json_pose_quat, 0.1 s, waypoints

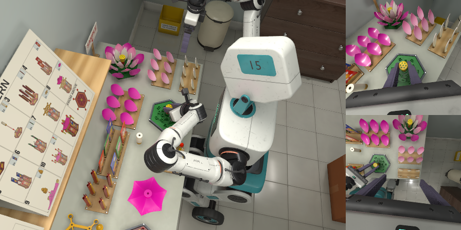R 355 -260 335, 0 0 -100, 0 -100 0, 120. L 349 -49 88, 47 -40 -78, -65 -76 0, 29. Base. Camera 286 651 1265, 3 -49 -87, -96 -27 12
{"right": {"position": [0.355, -0.260, 0.335], "rotation": [0.001, -1.000, 0.000, -0.001], "gripper": 0.120}, "left": {"position": [0.349, -0.049, 0.088], "rotation": [0.113, 0.886, -0.327, 0.308], "gripper": 0.029}, "base": [0.000, 0.000, 0.000]}

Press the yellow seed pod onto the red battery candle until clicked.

{"right": {"position": [0.365, -0.246, 0.323], "rotation": [0.001, -1.000, 0.001, 0.000], "gripper": 0.088}, "left": {"position": [0.349, -0.050, 0.098], "rotation": [0.109, 0.889, -0.321, 0.308], "gripper": 0.046}, "base": [0.001, 0.000, 0.000]}
